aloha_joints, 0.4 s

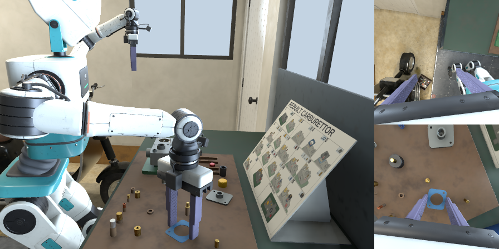R joints 118 80 -126 90 -85 82 -29, 413 -522 25, 0 0 -100, 60 -80 0, 58. L joints 169 66 -136 98 -59 115 -153, 336 414 317, 0 0 -100, 0 -100 0, 128. Torso joints 300. Base. Camera 293 -1062 455, 21 93 -29, 98 -22 2
[2.955, 1.148, -2.378, 1.707, -1.029, 2.011, -2.676, 1.00, 2.055, 1.397, -2.197, 1.571, -1.490, 1.425, -0.504, 0.45, 0.300, 0.000, 0.000, 0.000]

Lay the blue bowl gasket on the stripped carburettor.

[2.955, 1.147, -2.378, 1.707, -1.029, 2.012, -2.676, 1.00, 2.073, 1.403, -2.180, 1.576, -1.492, 1.458, -0.501, 0.44, 0.300, 0.000, 0.000, 0.000]
